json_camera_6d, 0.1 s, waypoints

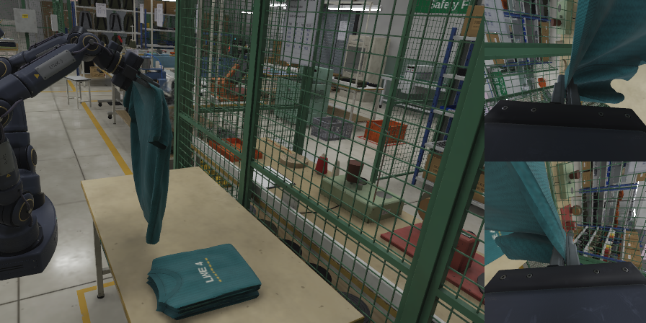R -280 -241 1180, 74 39 55, 52 -85 -9, 3. L -446 -376 1501, 74 39 55, -51 85 9, 3. Base. Camera 904, 8 -93 -35
{"right": {"position": [-0.280, -0.241, 1.180], "rotation": [-0.429, -0.350, 0.833, 0.516, -0.852, -0.092], "gripper": 0.003}, "left": {"position": [-0.446, -0.376, 1.501], "rotation": [0.431, 0.348, -0.832, -0.514, 0.853, 0.091], "gripper": 0.003}, "base": [0.000, 0.000, 0.000]}

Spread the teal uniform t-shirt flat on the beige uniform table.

{"right": {"position": [-0.278, -0.239, 1.176], "rotation": [-0.428, -0.350, 0.833, 0.517, -0.851, -0.092], "gripper": 0.002}, "left": {"position": [-0.448, -0.377, 1.505], "rotation": [0.435, 0.341, -0.833, -0.507, 0.858, 0.087], "gripper": 0.003}, "base": [0.000, 0.000, 0.000]}
